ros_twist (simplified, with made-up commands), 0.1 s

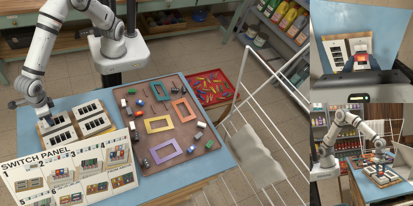R 466 -392 949, 0 0 -100, -98 -18 0, 44. Base. Camera 1052 -190 1779, -51 28 -81, 35 93 10

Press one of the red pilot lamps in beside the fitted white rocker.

twist: {linear: {x: -0.001, y: 0.004, z: -0.071}, angular: {x: 0.00, y: 0.00, z: 0.00}}
gripper: {position: 0.035}
cmd_vel: {linear: {x: 0.000, y: 0.000}, angular: {z: 0.00}}
